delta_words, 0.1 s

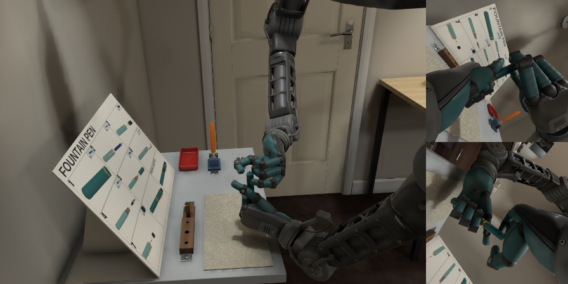R 42 407 648, -87 1 -50, 50 3 -87, 22, tips 16 21 106, 17 73 108, 6 44 75, -10 40 66. L 60 464 704, -15 -26 95, 98 6 17, 0, tips 65 -96 79, 23 -46 58, 5 -45 52, -12 -42 48. Base. Camera 559, -2 44 90, 100 6 0

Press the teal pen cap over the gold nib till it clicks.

R left 2 near 1 tipaway 0 open 1t500500500i500500500m500501503r500500500 L right 1 away 2 tipnear 1 tipleft 1t499501501i500497498m500496500r500497498 B500500500
